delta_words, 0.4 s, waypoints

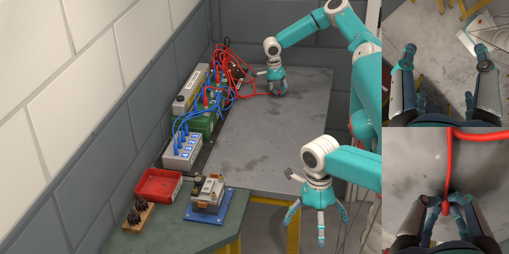R 282 1067 1839, 12 99 0, 68 -8 73, 19, tips 0 -12 123, 15 0 123, 0 21 124, -19 0 123. L 235 897 889, 0 100 1, 4 -1 100, 126, tips 0 73 123, 73 0 123, 0 -73 123, -73 0 123. Base. Camera 1881, -5 55 83, 100 9 0

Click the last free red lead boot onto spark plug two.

R right 1 down 3 tipaway 0 close 19t500521485i470500478m500467479r533500479 L right 0
